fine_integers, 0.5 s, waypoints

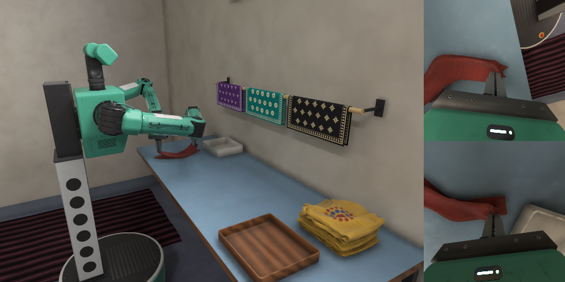R 600 133 59, 0 1 -100, 88 47 0, 3. L 368 144 57, -2 0 -100, -85 53 2, 2. Base. Camera -67 -1464 637, 42 85 -31, 89 -45 -3
59976,13317,5921,-16166,-26827,-134,310,36792,14448,5750,15201,-27255,-131,224,0,0,0

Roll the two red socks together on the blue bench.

59969,14133,3237,-16159,-26838,-158,60,36726,15201,3046,15208,-27255,-132,2,5,-18,1
